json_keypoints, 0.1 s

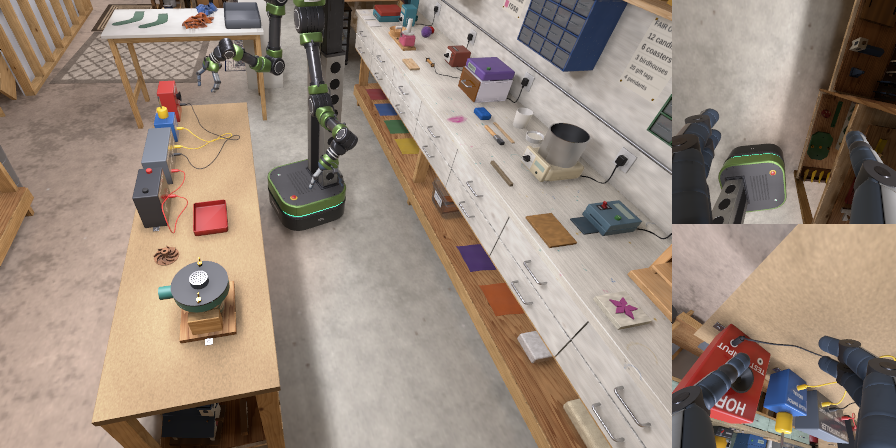R 532 -120 982, 40 14 -91, -64 75 -17, 71, tips 0 -44 144, 12 43 146, -12 43 145. L 227 740 848, 8 6 -100, 99 -15 7, 126, tips 0 75 145, 12 -74 147, -12 -74 147. Base. Camera 870 1970 1972, -35 -62 -70, -89 45 5
{"right": {"points": [484.0, -136.6, 1090.2, 561.0, -153.4, 989.0, 502.8, -85.7, 974.0], "thumb": [0.0, -44.3, 144.4], "index": [11.5, 43.4, 145.6], "middle": [-11.5, 43.3, 145.4]}, "left": {"points": [217.8, 733.1, 967.2, 298.9, 728.6, 852.5, 154.8, 751.0, 842.9], "thumb": [0.0, 75.2, 145.4], "index": [11.5, -74.1, 146.5], "middle": [-11.5, -74.1, 146.5]}, "base": [0.0, 0.0, 0.000]}

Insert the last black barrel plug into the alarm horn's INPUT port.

{"right": {"points": [469.9, -124.2, 1100.7, 549.8, -143.1, 1002.2, 488.5, -80.8, 981.6], "thumb": [0.0, -44.2, 144.5], "index": [11.5, 43.3, 145.7], "middle": [-11.5, 43.2, 145.5]}, "left": {"points": [217.7, 732.9, 967.4, 298.8, 728.4, 852.8, 154.7, 750.8, 843.1]}}
